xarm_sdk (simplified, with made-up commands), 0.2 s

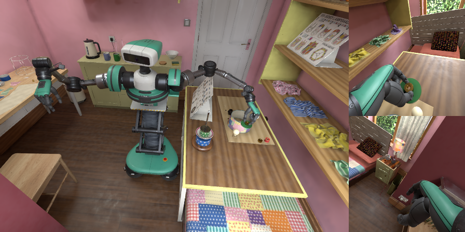R 416 -411 1156, 0 17 -99, 100 10 1, 39, tips 15 10 125, 15 83 126, 6 44 74, -10 40 66, -21 39 59. L 234 713 975, 27 -28 -92, -71 -71 1, 11, tips 15 -29 124, 15 -65 125, 6 -45 62, -10 -43 56, -22 -42 51. Base. Camera 1093 253 1705, -77 -3 -64, -7 100 3
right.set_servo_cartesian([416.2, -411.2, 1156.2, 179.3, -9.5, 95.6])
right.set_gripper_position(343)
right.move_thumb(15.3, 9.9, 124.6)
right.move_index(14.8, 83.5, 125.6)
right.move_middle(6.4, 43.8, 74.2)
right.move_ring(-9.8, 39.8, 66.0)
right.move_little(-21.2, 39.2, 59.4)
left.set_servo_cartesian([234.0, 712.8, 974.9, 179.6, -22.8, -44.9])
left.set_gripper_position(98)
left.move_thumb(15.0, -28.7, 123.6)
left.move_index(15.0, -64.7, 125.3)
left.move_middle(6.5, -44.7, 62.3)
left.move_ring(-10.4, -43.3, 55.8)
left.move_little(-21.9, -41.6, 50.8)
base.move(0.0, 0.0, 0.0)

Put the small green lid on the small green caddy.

right.set_servo_cartesian([416.4, -411.2, 1156.1, 179.3, -9.5, 95.6])
right.set_gripper_position(344)
right.move_thumb(15.3, 9.7, 124.6)
right.move_index(14.8, 84.0, 125.6)
right.move_middle(6.4, 43.8, 74.3)
right.move_ring(-9.8, 39.8, 66.2)
right.move_little(-20.7, 39.1, 59.0)
left.set_servo_cartesian([244.4, 663.2, 1014.2, 179.3, -23.5, -58.7])
left.set_gripper_position(0)
left.move_thumb(16.2, -38.9, 120.9)
left.move_index(16.4, -54.5, 122.5)
left.move_middle(6.5, -44.8, 62.3)
left.move_ring(-10.5, -43.6, 55.4)
left.move_little(-21.3, -40.8, 51.6)
base.move(0.2, 0.0, 0.0)
